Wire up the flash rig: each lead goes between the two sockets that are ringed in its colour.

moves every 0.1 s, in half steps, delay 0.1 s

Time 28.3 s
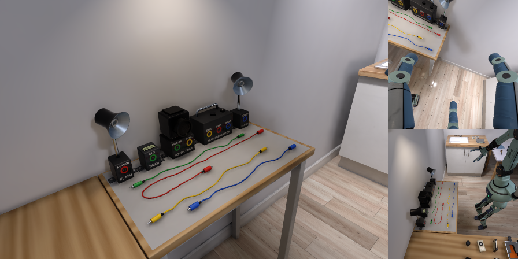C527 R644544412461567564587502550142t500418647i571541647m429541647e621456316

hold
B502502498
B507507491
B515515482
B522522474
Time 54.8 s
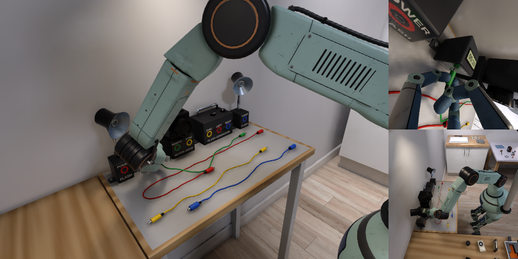C527 R461611414499562578563440549013t500485638i482490595m493506645e518507352

Rt500508498
Rt500513493
Rt500513492
Rt500501496m496501499
Rt500494498m491504499
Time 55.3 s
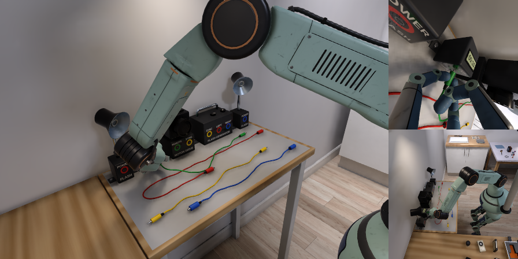C527 R461611414499562578563440549014t500485639i482490595m492506646e518507352

Rt500487499m490503499
Rt500487499m490503499
Rt500496501m488506501
Rt500504502m493505502
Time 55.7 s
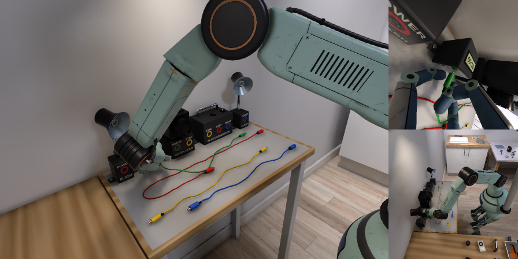C527 R460611415499562578563440549027t500474637i482490595m483509644e518507352

Rt500507502m497503502
hold
Rt500502501
hold
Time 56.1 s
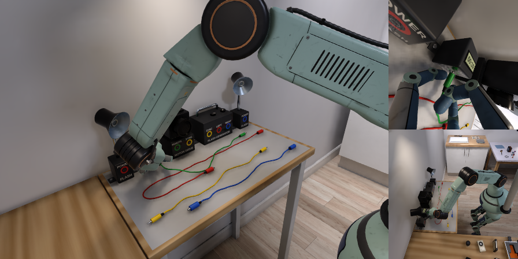C527 R460611415499562578563440549029t500479640i482490595m477513646e518507352

hold
R508496488514488509500
R513492477527474519500
R516488468530468526500
R516490468529466533500
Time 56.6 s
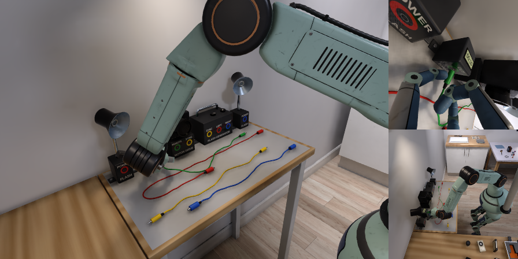C527 R462609412484551584563439549029t500479640i482490595m477513646e519504350

R516490472528464537500
R517492474524464536500
R513494477517466533500
R510496481512472528500
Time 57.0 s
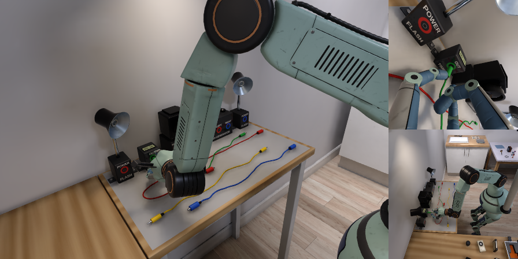C527 R464606406452527583564446555029t500479640i482490595m477513646e519506353

R506498491506482519500
hold
hold
hold
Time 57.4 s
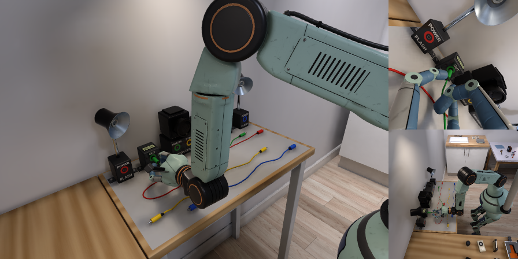C527 R465606404440518578564451560029t500479640i482490595m477513646e518509355

Rt500503500i503501512m502499500
Ri507504516
Rt500503500i508504516
Ri510506516
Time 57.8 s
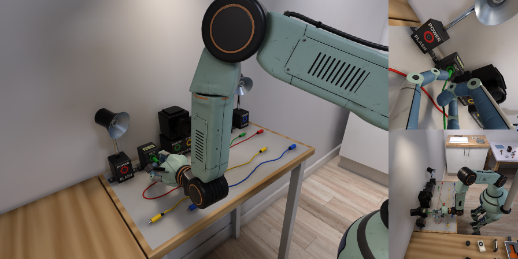C527 R465606404440518578564451560022t500482640i487493609m478512646e518509355

Ri511506515
Ri512507515
Ri513508514
Ri514508512
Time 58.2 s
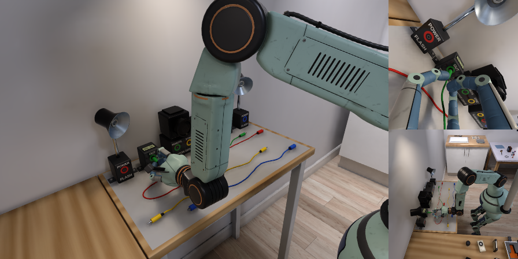C527 R465606404440518578564451560012t500483640i501500627m479512646e518509355

Ri512507510
Ri509505508
Ri506504506
Rt500499501i505503506
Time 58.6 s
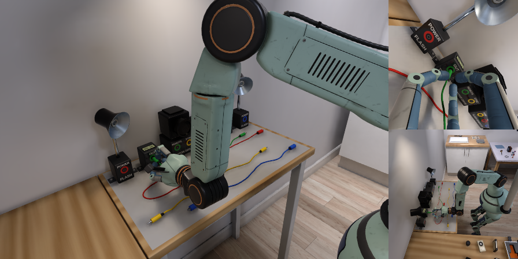C527 R465606404440518578564451560021t500483640i513508638m479512646e518509355

R502504502t500476507i509505508m504498500
R508522507t500466506i507504507
R513540512502502500500t500483503i503502504
R508534509t500505500i499499501m504498500
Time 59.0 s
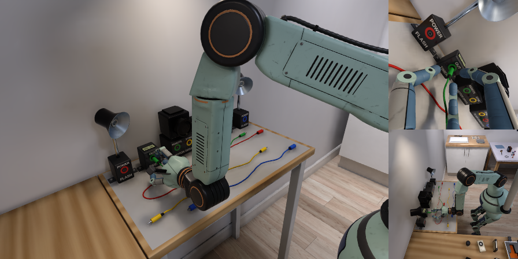C527 R467610405441517579564450559043t500456647i521512646m482510646e517513357

R503516503t500505500i497498500m504498500
Rt500505500i496498500
R500502500t500505500i497498500m504498500
Rt500505500i496498500m504498500
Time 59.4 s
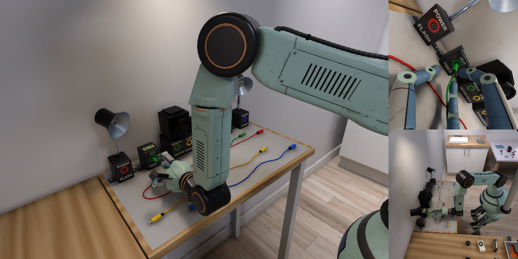C527 R467612406441517579564450559031t500465647i517510646m486508646e516516357

Rt500505500i496498500m504498500
Rt500505500i496498500m504498500
R500498502t500505500i496498500m504497500
Rt500505500i496498500m504497500
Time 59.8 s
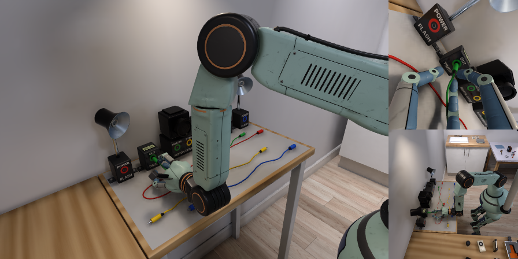C527 R467612406441517579564450559020t500472647i513508646m490506647e516515358

R498500500t500505500i496498500m504497500
R497500503t500505500i496497500m505497500
R497498503t500505500i496497500m505497500
R497494505t500505500i496497500m505497500
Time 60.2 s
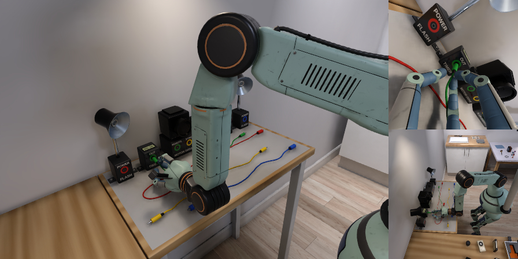C527 R466612406441517579564450559010t500478647i509505647m494503647e517515358

R495494505t500505500i495497500m506497499
R493498508t500505500i495497500
R491500508t500505500i494497499
R491500508t500505500i492497498m504499498
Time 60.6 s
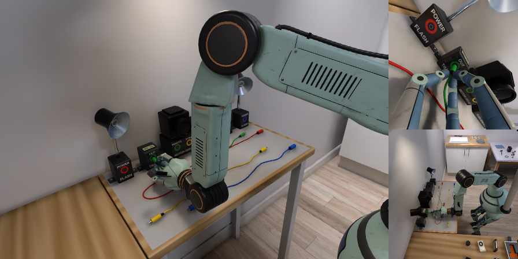C527 R466611407441517579564450559004t500483647i508503648m495501648e517515358

R492500510t500505500
R492500510t500506497i488495493m512495493
R490500512t500519489i475486480m527485479
Rt500529480i464479463m538479462
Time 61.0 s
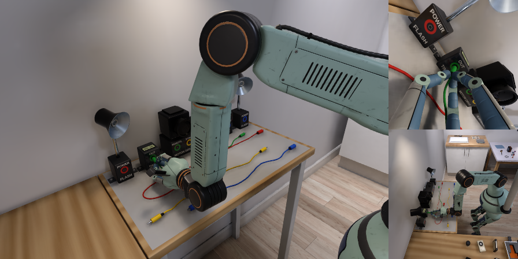C527 R465611408441517579564450559000t500486647i505502648m495502648e517515359

Rt500532477i461478457m541477455
Ri461479458m541478456
hold
hold
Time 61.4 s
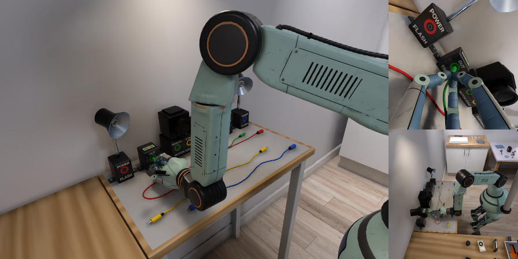C527 R465611408441517579564450559000t500487646i504501647m496501647e517515359

R492500512
R493498514
R491498516
R491500516
R491500516
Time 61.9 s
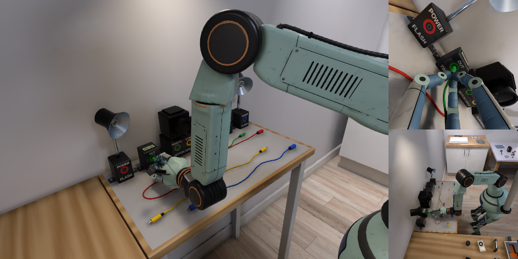C527 R465611409441517579564450559000t500487646i504501647m496501648e518515359

hold
hold
Rt500531479
Ri462479460m540478457
R495500505t500523486i471484473m531483471
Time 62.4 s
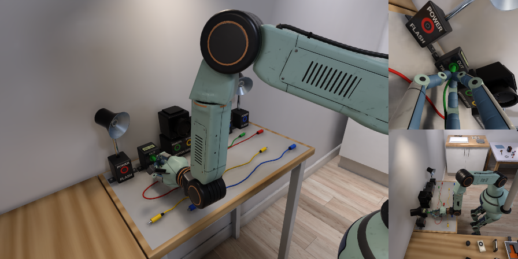C527 R465611410441517579564450559000t500487646i504501647m496501648e518515360

R497500503t500507496i493497492m508497491
R498500500t500495500i511507499m490507498
R503498495t500493501i514508500m487508499
R518488480497506497500t500492502i515507501m486508500
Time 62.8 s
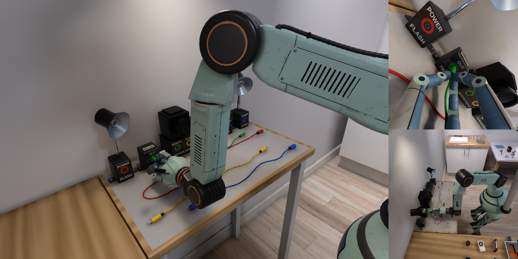C527 R465611410441517579564450559010t500484645i510506645m490506645e518514359

R532474469491512494500t500496501i508504501m492504501
R534460476484526491500t500500501i502501501m498501501
R530454489477542487500t500501500
R526462497473550487500
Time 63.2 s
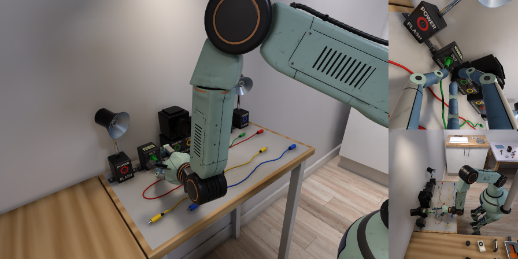C527 R472604405458530586571452552024t500481647i518510647m483510647e521501351

R524474497474554491500
R520486498476554495500
R518492498479556496500
R518496500481556498500
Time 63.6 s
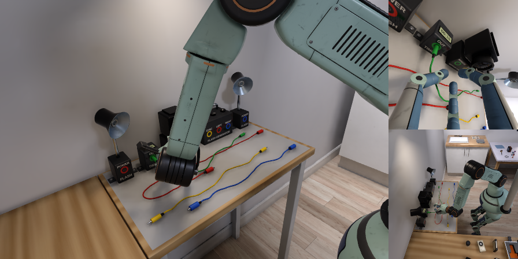C527 R478600405494546588585456529023t500481647i517510647m483510647e523495346

R521498502482558500500
R523498501484558501500
R523500501486558503500
R522502499491558504500
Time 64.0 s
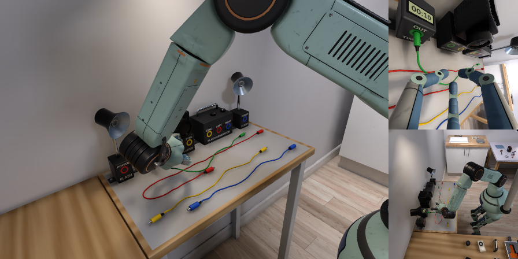C527 R483600405525556579591459500023t500481647i517510647m483510647e522497346

R525502501495558503500
R525506501495560503500
R527512502495560505500
R529522502495556505500
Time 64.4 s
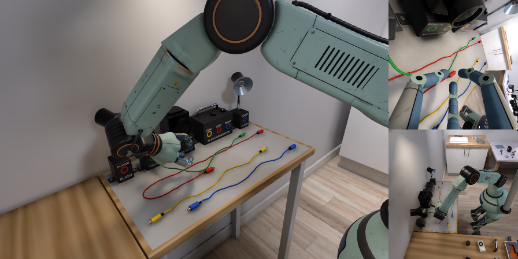C527 R489602404554561558584461463023t500481647i517510647m483510647e519505351

R531532502493554508500
R529536500494544509500
R525536501496532509500
R515522501497518507500
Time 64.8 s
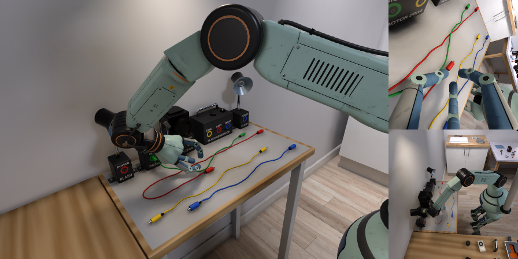C527 R495609403567567533568463437023t500481647i517510647m483510647e518513358

hold
hold
hold
R500500500t500496500i485492495m495503500
Ri482489490
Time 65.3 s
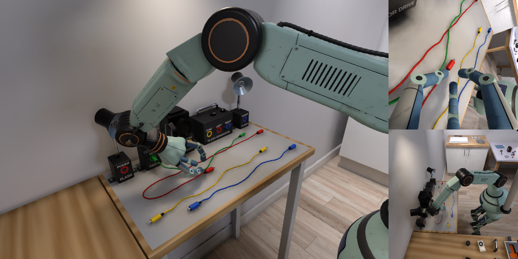C527 R497610403567568529566464434023t500481647i517510647m483510647e518514360

Rt500497500i482490489m496502500
Ri483490487
Ri485491485
Ri486492485
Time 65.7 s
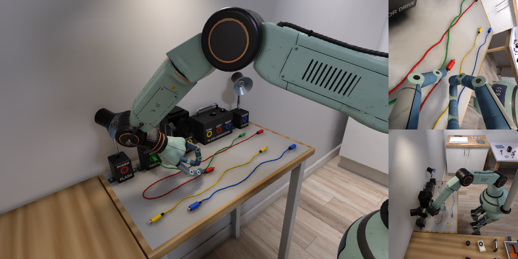C527 R497610403567568529566464434018t500477647i497498636m479512647e518514360

Ri490494487
Ri494497489
Ri497498491
Ri498499492
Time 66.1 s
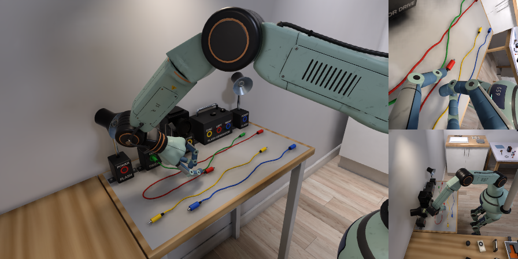C527 R497610403567568529566464434029t500477647i482490617m479512647e518514360

Ri499499492
Rt500503498i499500493
Rt500486500i501501494
Rt500491499i500500493
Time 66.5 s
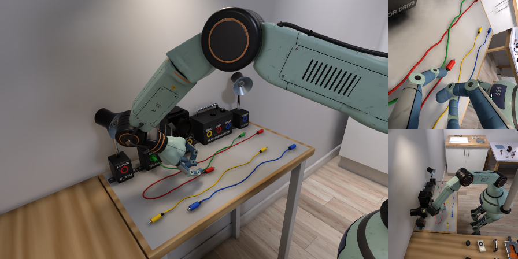C527 R497610403567568529566464434030t500478646i481489608m479512647e518514360

Rt500508496i501500493
Rt500515495i500500492
Rt500513496i501500493
Rt500505498
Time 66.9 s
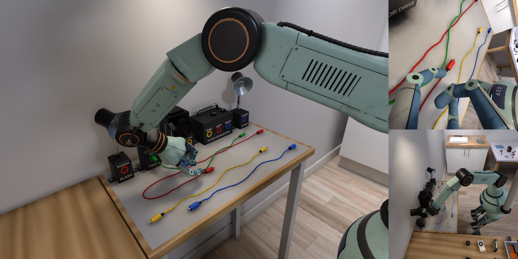C527 R497610403567568529566464434027t500482642i482489599m479512647e518514360

Rt500502499
hold
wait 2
R521504510t500499500
R540510522
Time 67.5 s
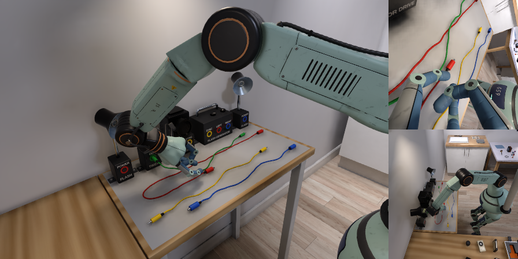C527 R497611403567568529566464434024t500485641i482489596m479512647e519513361

R544524523500502500500
R535538519
R521542512
R507534505
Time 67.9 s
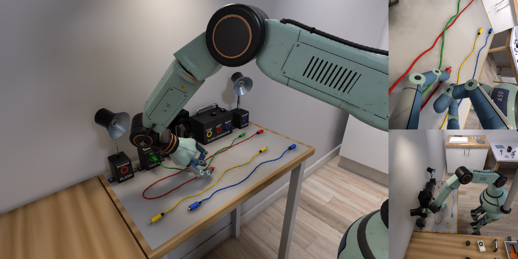C527 R505617408567568528565464433025t500484641i482489596m479512647e520514365

R500520500
Rm496499501
Rm490497502
R502504502500500500500m485495503
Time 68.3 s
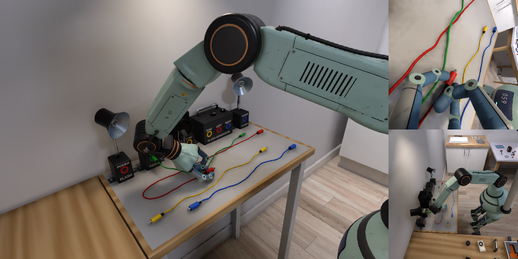C527 R506620408567568528565463433022t500484641i482489596m484514645e520516365

Rm500488502
Rm509487497
Rm509488497
Rt500501499
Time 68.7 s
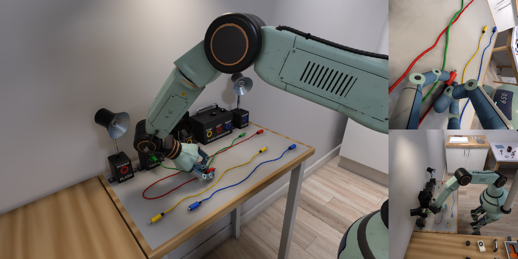C527 R506620408568568528565463433018t500484641i482489596m489508645e520516365

Rt500503496m505492498
Rt500502496m505491497
Rt500502496m506490497
Rt500504495m505490497
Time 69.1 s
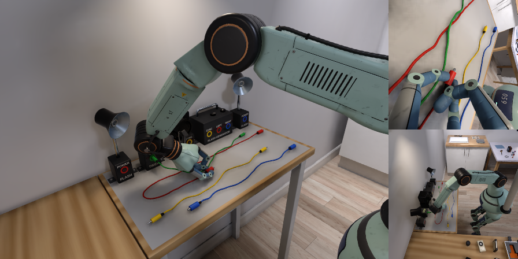C527 R506620408567568528565463433016t500483638i482489596m491507645e520516365

Rt500507494m505490497
Rt500510493
hold
hold
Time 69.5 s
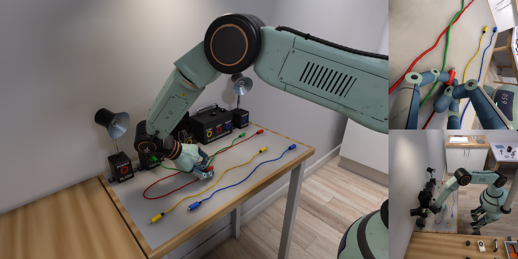C527 R506620408567568528565463433016t500484636i482489596m492507646e520516365

hold
hold
hold
R496474499500496500500
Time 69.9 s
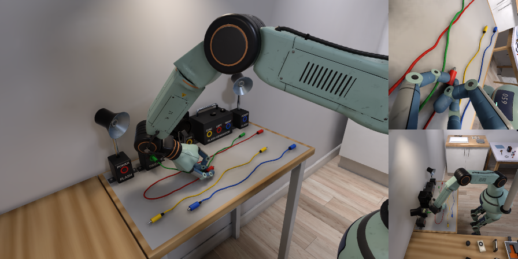C527 R506620408567568528565463433015t500484636i482489596m492508646e520516365

R489446498500492500500
R482422494500486498500
R475410489502480498500
R459412482502470498500
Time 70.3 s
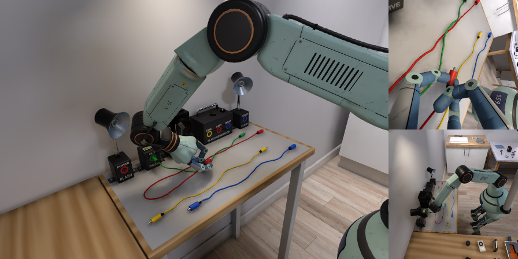C527 R504610408566568532569463437015t500485635i482489596m492508647e522509362

R445424473501460496500
R430444462501452496500
R423468455503448497500
R417486454503444497500
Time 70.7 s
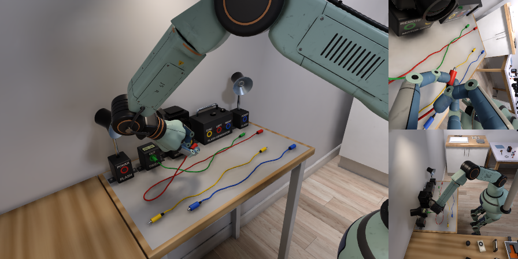C527 R490593402553566553585462463015t500485635i482489596m492508647e523498349

R414500459502442498500
R409512466498444500500
R408522473498446500500
R408532481496446501500
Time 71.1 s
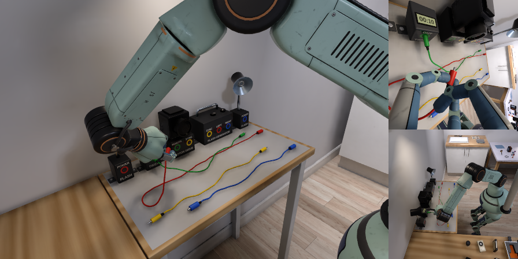C527 R470593394527565571592461500015t500485635i482489596m492508647e520499341

R411540486494448501500
R419552493494448501500
R428560499494448501500
R452560506494456501500
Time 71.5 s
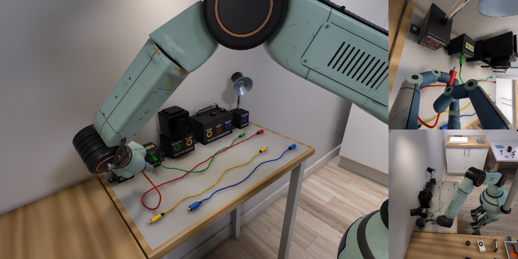C527 R450603391499568574585461536015t500485635i482489596m492508647e516504340

R478550511495470503500
R494532509497484503500
R501512504
hold
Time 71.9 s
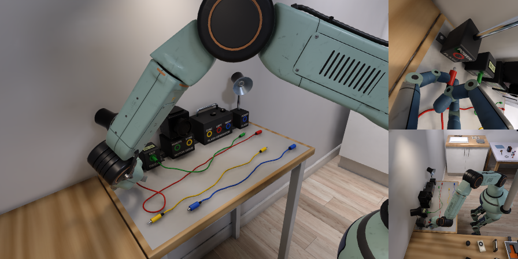C527 R445612393485569570577463552015t500485635i482489596m492508647e516506342

R500500500500500500500
R498500502
R494500509
R487498517498502498500
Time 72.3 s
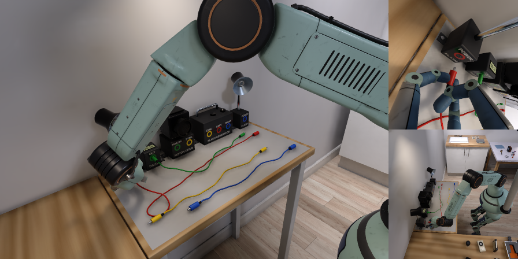C527 R445612393485569570577463553015t500485635i482489596m492508647e515507343

R484498520498504498500
R485500517498504498500
R488500513
R491500508
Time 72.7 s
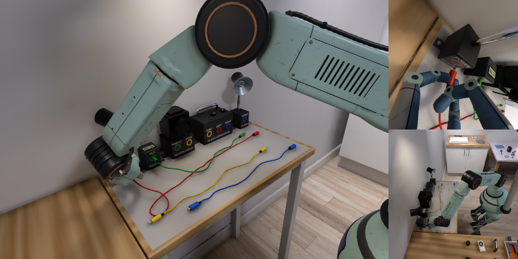C527 R442611397487571570577463551015t500485635i482489596m492508647e514510344

R495500507
R495500507
R493500508
R494500509
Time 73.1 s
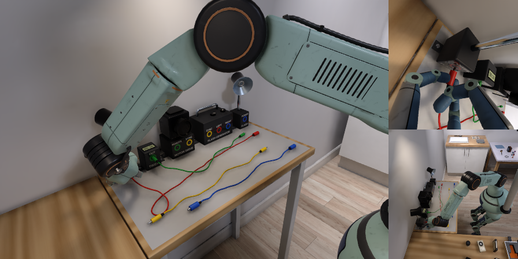C527 R441611398487571569577463552016t500485635i482489596m491509647e514511345

hold
hold
hold
hold
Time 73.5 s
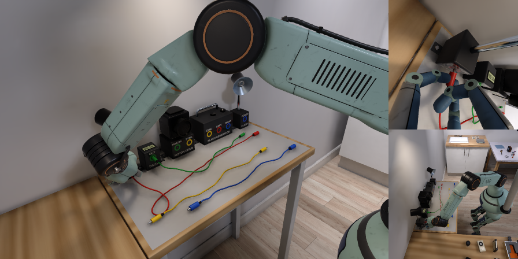C527 R440611399487571569577463552016t500486634i482489596m490509648e514511345

hold
R497500503500506498500
R495498503497512497500
R495498503495512497500
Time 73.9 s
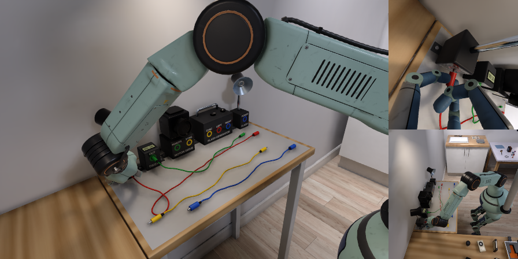C527 R440611399490571569578463550016t500486634i482489596m490509648e513513345

R495498503495510497500
R495500505498506498500
R495500507
R496500509
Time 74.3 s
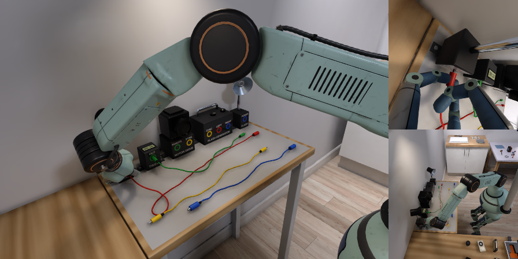C527 R440611399495573568581463546016t500486634i482489596m489509648e512515345

hold
hold
hold
hold
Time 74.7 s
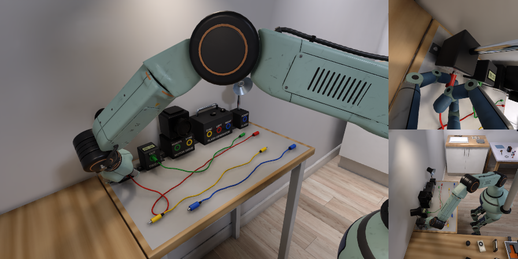C527 R439611399495573568581463546016t500486634i482489596m489509648e512515345

hold
hold
R495498507
R494498509
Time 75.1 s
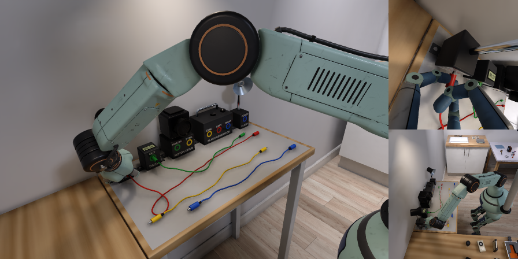C527 R439611399495573568581463546016t500486634i482489596m488508648e512515345

hold
hold
Rt500498506
R501500504t500497507m508490495
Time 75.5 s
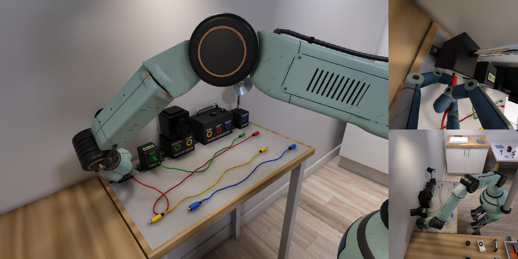C527 R439611400495573568581463546015t500487634i482489596m488505648e512516345

Rt500498507m508489496
hold
Rt500504499m508491496
Rt500507495m508491496
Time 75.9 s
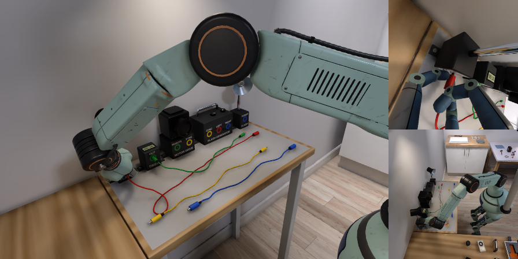C527 R439611400495573568581463546017t500483641i482489596m488501648e512515345

hold
R507502494
R517506482502502502500
R521514473505504503500t500497502m506496497
